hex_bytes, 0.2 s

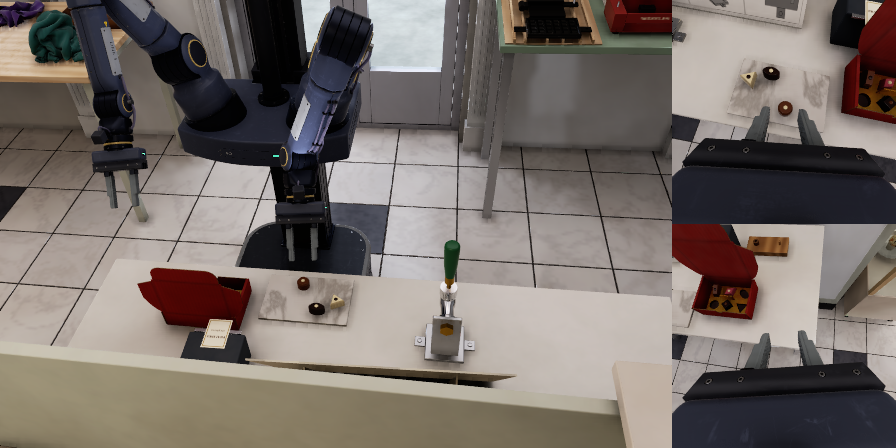R -553 893 1039, 3 77 -64, -100 1 -5, 40. L -147 994 939, -2 77 -64, -100 0 3, 40. Base. Camera 1835, -5 69 72, 100 7 0

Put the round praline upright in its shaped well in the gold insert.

800800800800800800A3F80D81D932800800800A27800800800
